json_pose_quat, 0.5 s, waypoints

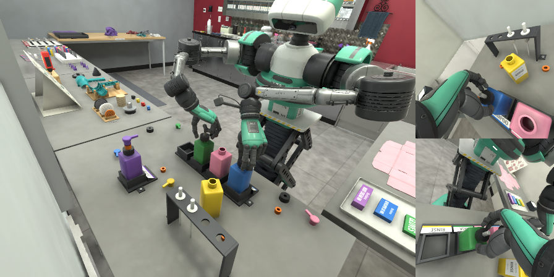R 432 -83 156, 0 1 -100, -84 54 0, 43, tips 15 18 125, 24 76 126, 6 76 126, -10 41 66, -21 39 59. L 436 109 152, 1 0 -100, -59 -81 0, 43, tips 15 -18 124, 23 -76 125, 6 -76 125, -10 -40 66, -22 -39 60. Base. Camera 901 392 561, -61 -59 -53, -73 68 8
{"right": {"position": [0.432, -0.083, 0.156], "rotation": [0.001, -0.477, 0.879, 0.003], "gripper": 0.043, "thumb": [0.015, 0.018, 0.125], "index": [0.024, 0.076, 0.126], "middle": [0.006, 0.076, 0.126], "ring": [-0.010, 0.041, 0.066], "little": [-0.021, 0.039, 0.059]}, "left": {"position": [0.436, 0.109, 0.152], "rotation": [0.001, -0.951, 0.308, -0.003], "gripper": 0.043, "thumb": [0.015, -0.018, 0.124], "index": [0.023, -0.076, 0.125], "middle": [0.006, -0.076, 0.125], "ring": [-0.010, -0.040, 0.066], "little": [-0.022, -0.039, 0.060]}, "base": [0.000, 0.000, 0.000]}

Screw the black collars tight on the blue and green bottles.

{"right": {"rotation": [-0.002, -0.538, 0.843, -0.002], "gripper": 0.042, "index": [0.024, 0.075, 0.126], "middle": [0.006, 0.075, 0.126], "little": [-0.021, 0.040, 0.059]}, "left": {"position": [0.435, 0.109, 0.153], "rotation": [0.003, -0.971, 0.238, 0.000], "gripper": 0.044, "index": [0.024, -0.076, 0.125], "ring": [-0.010, -0.040, 0.065], "little": [-0.021, -0.039, 0.060]}}
